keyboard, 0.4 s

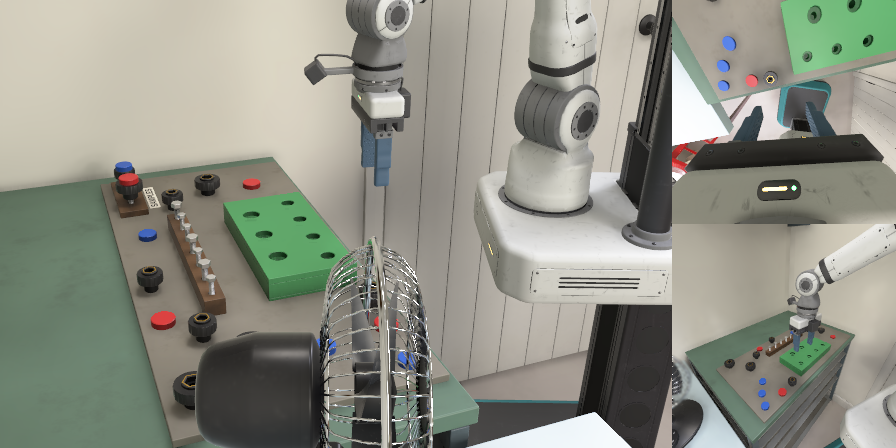R 59 435 1051, 0 100 0, -22 0 98, 62. Camera 658, 0 45 89, 100 -1 0

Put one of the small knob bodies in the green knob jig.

> a1 f83 s25 q13 x10
